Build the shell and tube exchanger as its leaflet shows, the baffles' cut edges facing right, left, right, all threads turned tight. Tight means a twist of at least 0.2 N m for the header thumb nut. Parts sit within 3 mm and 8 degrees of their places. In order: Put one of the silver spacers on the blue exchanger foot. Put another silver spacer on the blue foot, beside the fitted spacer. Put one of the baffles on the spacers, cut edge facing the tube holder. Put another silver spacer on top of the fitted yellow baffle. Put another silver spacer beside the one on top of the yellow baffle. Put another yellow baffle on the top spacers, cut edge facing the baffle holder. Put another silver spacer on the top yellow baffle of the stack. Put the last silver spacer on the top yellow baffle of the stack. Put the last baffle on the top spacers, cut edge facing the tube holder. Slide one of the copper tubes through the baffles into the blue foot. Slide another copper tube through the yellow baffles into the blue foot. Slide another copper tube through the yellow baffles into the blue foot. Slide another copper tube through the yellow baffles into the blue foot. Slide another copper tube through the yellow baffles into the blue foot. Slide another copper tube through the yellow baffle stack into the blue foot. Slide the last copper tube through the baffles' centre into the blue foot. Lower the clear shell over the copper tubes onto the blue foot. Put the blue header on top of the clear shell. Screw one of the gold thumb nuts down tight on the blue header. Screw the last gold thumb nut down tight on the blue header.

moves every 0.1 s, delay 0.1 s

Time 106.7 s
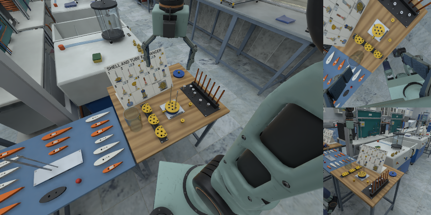C554 R508569352500600500599500489138e535496268

hold
B500499503
B501495509
B502489518
B503483528
B504479536
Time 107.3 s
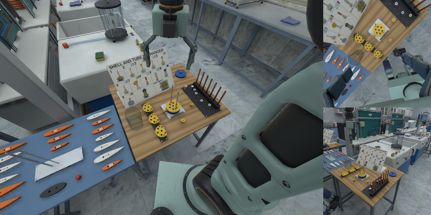C554 R508570352500600500599500489138e535496268

B505475543
B506471549
B506469554
B507467558
B507465561
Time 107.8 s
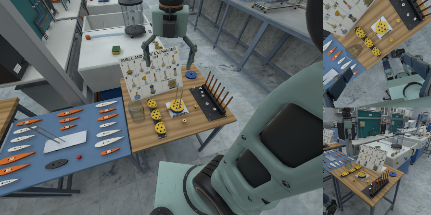C554 R508569352501600500599499489138e535496268

B507465561
B507465561
B507466559
B507468555
B506471550
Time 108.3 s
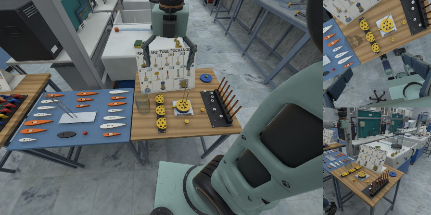C554 R508569352500600500599500489138e534496268

B506474546
B505478539
B503483531
B502488522
B501493512
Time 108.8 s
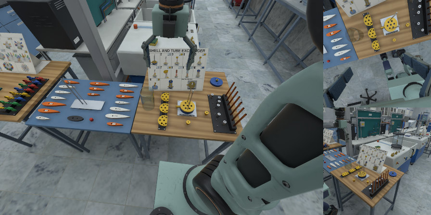C554 R508569352500600500599500489138e534496268

hold
hold
hold
hold
R507506499499497500500
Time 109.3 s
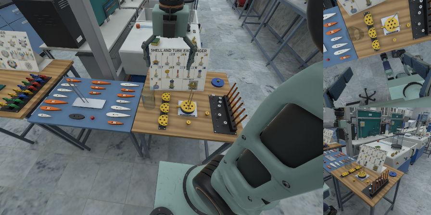C554 R508570352500600500599500489138e534496268

R515513498499493500500
R525521498498488500500
R533527497497484500460
R540533497497481500460
R544537496496479499460
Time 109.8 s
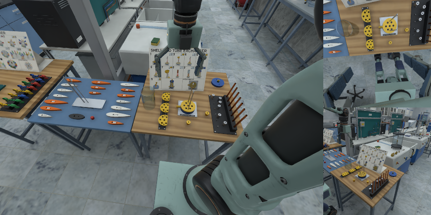C554 R523582351501600495599500515129e536496269

R545538495496479499460
R545538496496478499460
R545538496497478498460
R546538496497478497460
R546538495497478497460
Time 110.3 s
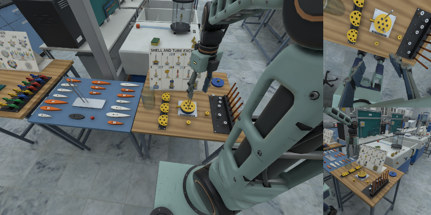C554 R548604348506599489584501554059e535497277

R545538496497478497471
R545538496498478496500
R546538496498478496500
R545537496498478496500
R546537497498478496500
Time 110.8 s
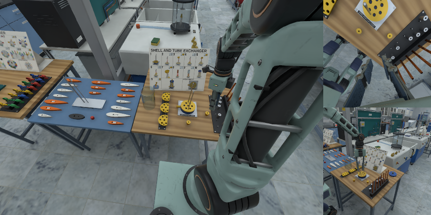C554 R574625346516598488555501583030e536501291

R545537496499478496500e507512527
R545538496500478496500
R540536497500480495500
R533533498500482496500
R520527499500485497500
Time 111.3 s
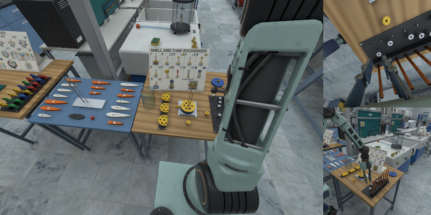C554 R597645344526596493519502598030e543509306

R508520501501490498500
R501510502501495498500
R500503501
hold
R500500500
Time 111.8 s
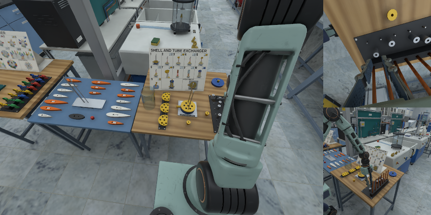C554 R599651344529596496510501600030e544512310

R499501500
R499506500
R499512499
R499519499
R499523499
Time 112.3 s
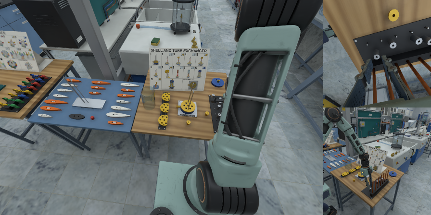C554 R598655344529596496510501600030e545513312

R499521500
R500516500
R500508500
hold
hold
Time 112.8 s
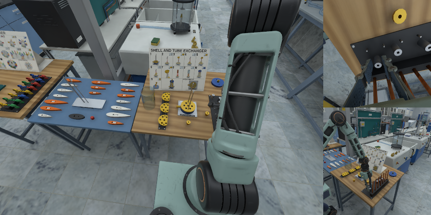C554 R598663344529596496510501600030e546519319

R500499500500500500480
hold
hold
hold
hold
hold
